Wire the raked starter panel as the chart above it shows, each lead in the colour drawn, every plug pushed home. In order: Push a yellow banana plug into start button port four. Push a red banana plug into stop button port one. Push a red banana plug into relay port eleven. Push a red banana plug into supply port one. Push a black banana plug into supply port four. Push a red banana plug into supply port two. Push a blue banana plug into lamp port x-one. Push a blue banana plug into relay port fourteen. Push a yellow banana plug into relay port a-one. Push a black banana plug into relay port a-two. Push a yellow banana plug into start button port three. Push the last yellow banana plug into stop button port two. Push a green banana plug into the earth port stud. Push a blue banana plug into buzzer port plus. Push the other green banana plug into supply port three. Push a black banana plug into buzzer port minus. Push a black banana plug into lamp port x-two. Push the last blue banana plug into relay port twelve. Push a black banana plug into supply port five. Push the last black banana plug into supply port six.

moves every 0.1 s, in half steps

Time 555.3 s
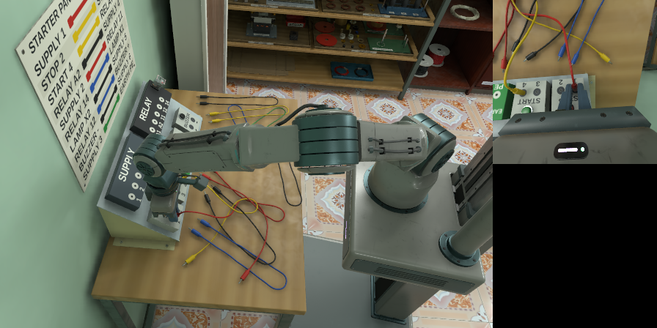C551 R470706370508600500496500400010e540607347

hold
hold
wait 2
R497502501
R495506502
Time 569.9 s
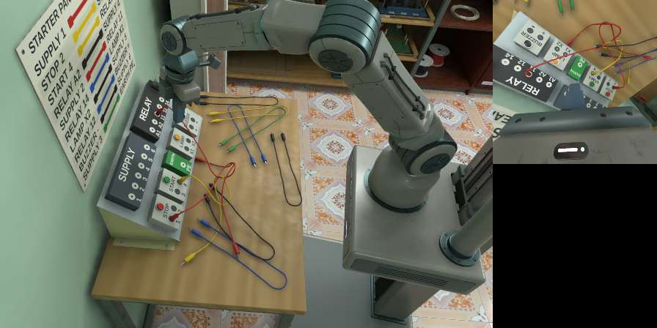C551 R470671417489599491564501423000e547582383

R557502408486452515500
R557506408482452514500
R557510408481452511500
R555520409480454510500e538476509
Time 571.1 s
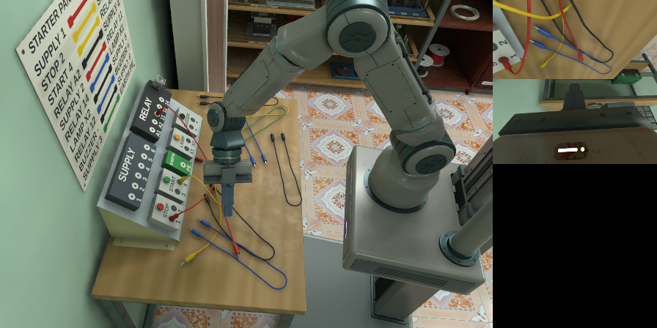C551 R505696364509577437599500514000e552578389

R535584455476462495500e419574503
R526580468482468496500e429574506
R518570482486478498521e441566507
R509554491492488498500
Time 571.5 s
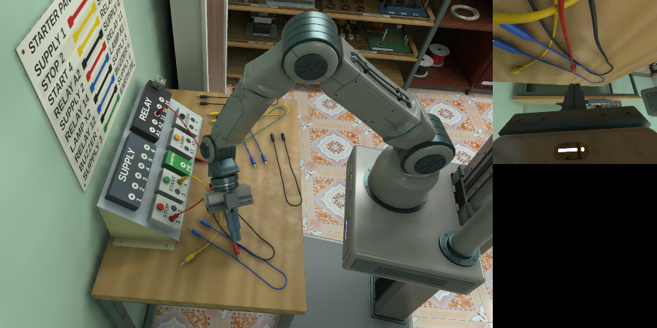C551 R510713358525567430594501534015e536593390

R504540495
R503522499500500500500
hold
R500500500500500500500
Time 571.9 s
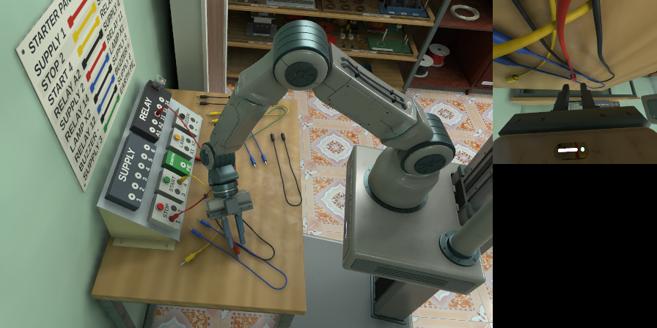C551 R510717358525567430594501535021e533598391

hold
hold
hold
R501500498500500500495
R501502494500498500500
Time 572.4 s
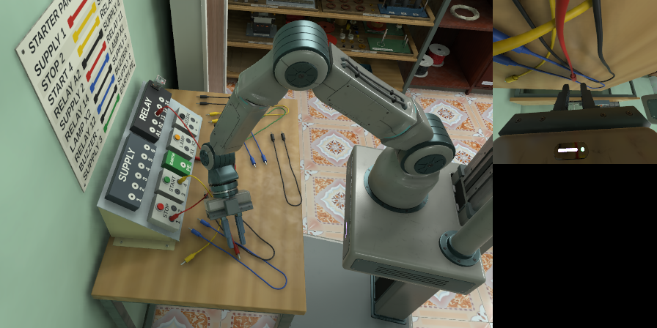C551 R510717357526567430594501535016e533598391

R502504492
R503506490501496498500
R503506490
R500506491
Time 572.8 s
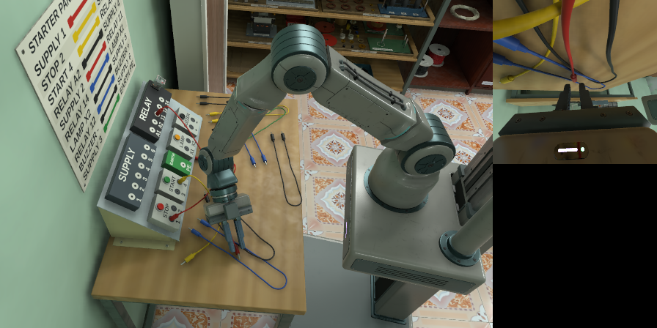C551 R511718355528567431593500537016e532599389

R500508496500498500500
R501510498
R500512500
R502512501
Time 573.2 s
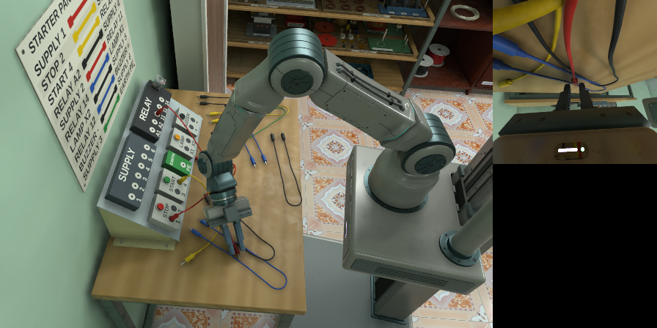C551 R511720355529567431592500538016e531600389

R502512501
R500510500
R500510500
R500500500
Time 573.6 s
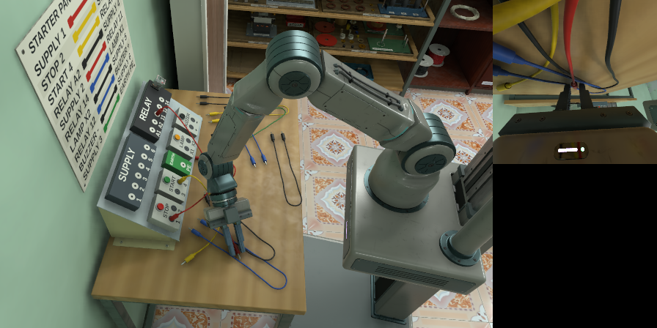C551 R511722355528567431592500538016e530602390

hold
hold
hold
hold
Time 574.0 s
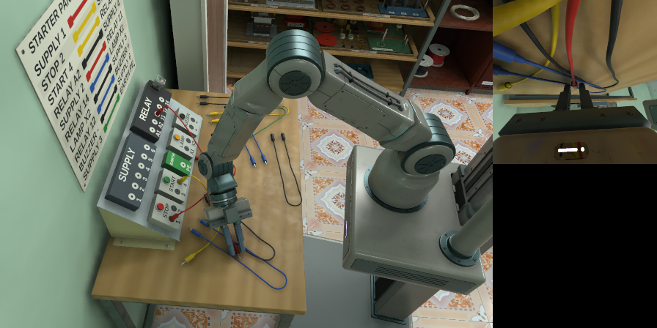C551 R511721355528567431592500538016e530602390

hold
R500500500500500500484
hold
hold
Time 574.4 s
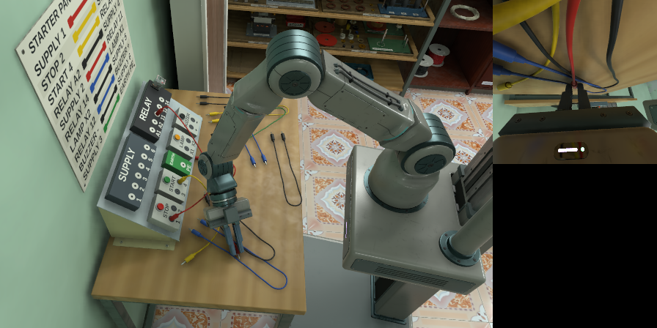C551 R511721355528567431592500538010e530602390

hold
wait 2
R497488461500522500500
R495482422500540500500
R498496421502540501500
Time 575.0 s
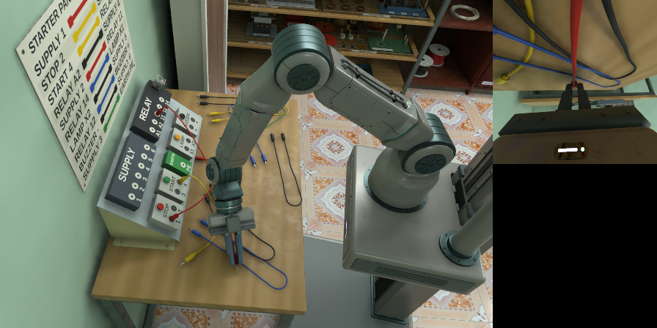C551 R510719344515567427598500521010e532598388

R496516443500532500500e501500483
R496516471500518500500e496508489
R500506491500506500511
hold
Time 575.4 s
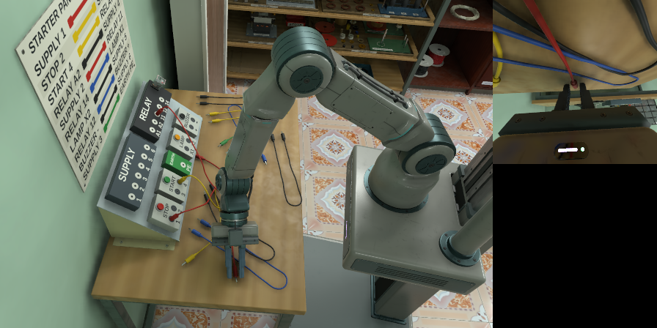C551 R510722339507567426600500509021e533598386

hold
hold
R499496502
R497482512
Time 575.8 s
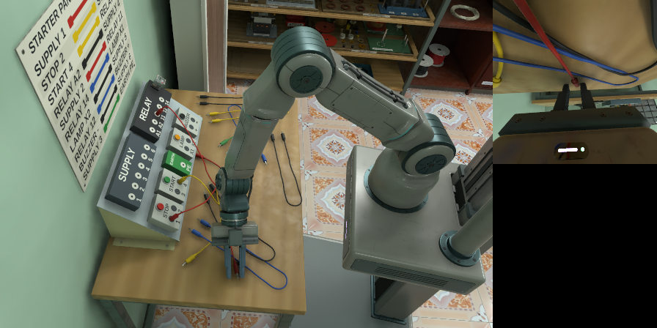C551 R510721339507567426600500509021e533598386

R497468521
R501474516
R502490505
hold
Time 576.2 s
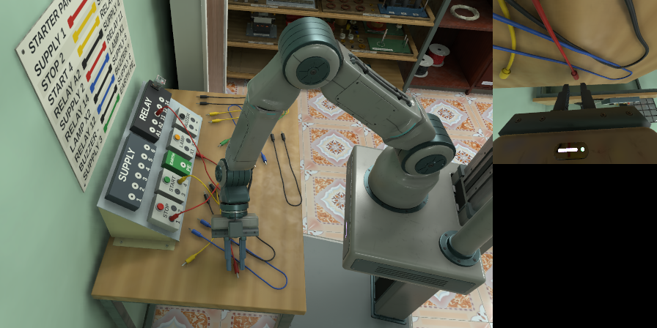C551 R509717342507567426600500509021e535594388

hold
hold
hold
R498502504500494500500
R498504508498488499500
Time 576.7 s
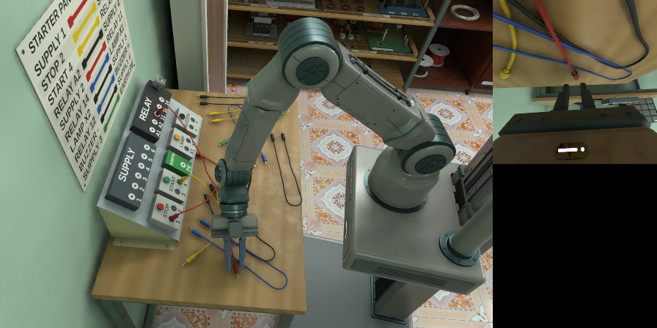C551 R509717342508567426599500511021e535595388

R499504511498486499500
R499504511499486502500
R499504511499486502500
R498506508
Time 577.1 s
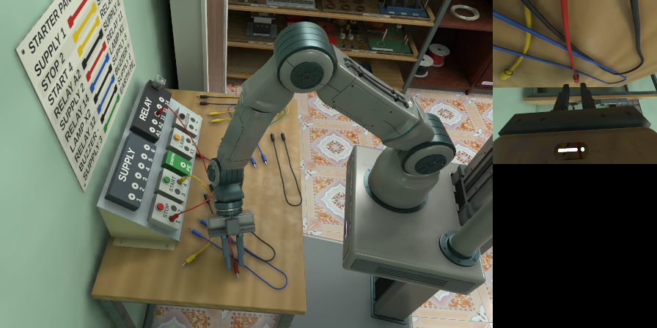C551 R509718344516567427598500522021e533597388

R498510504
R500512500500498500500
R501512498
R502512501
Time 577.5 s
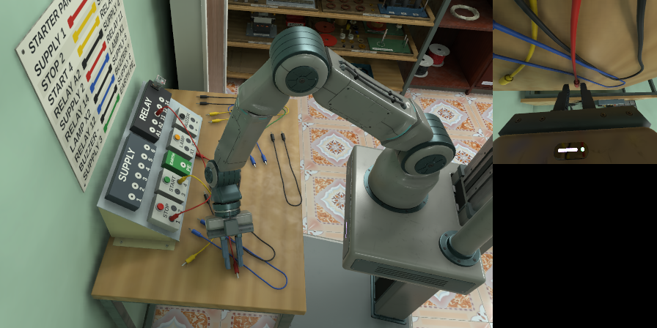C551 R509720345517566427597500523021e532599388

R502510501
R500510500
R500512500
R500500500
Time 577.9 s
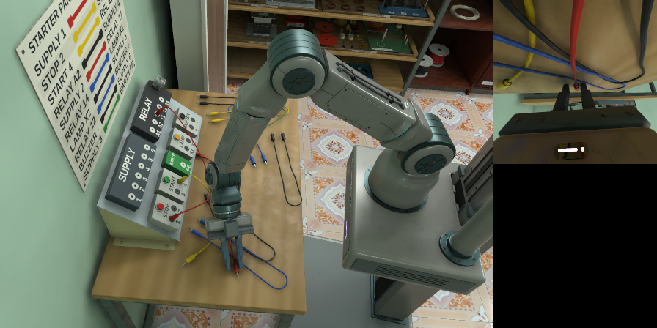C551 R509722345517566427597500523021e531601389

hold
hold
hold
hold
